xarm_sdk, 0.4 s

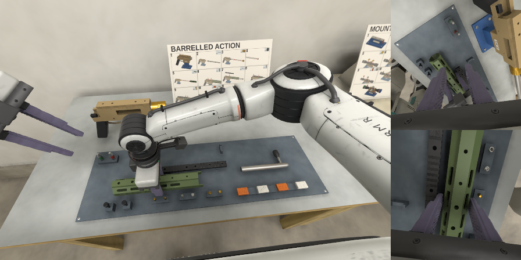R 356 87 831, 0 0 -100, -100 0 0, 51. L 398 263 1024, 17 -34 -92, 90 -32 28, 38. Base. Head -6 51. Camera 146 -8 1344, 63 -7 -78, -10 -99 0
right.set_servo_cartesian([355.5, 86.9, 831.3, 179.8, 0.1, -89.8])
right.set_gripper_position(342)
left.set_servo_cartesian([398.1, 263.2, 1024.3, 163.0, 14.9, 65.9])
left.set_gripper_position(256)
base.move(0.0, 0.0, 0.0)
head.move(-5.9, 50.9)

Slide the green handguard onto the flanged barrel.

right.set_servo_cartesian([355.3, 86.7, 831.6, 179.8, 0.2, -89.8])
right.set_gripper_position(76)
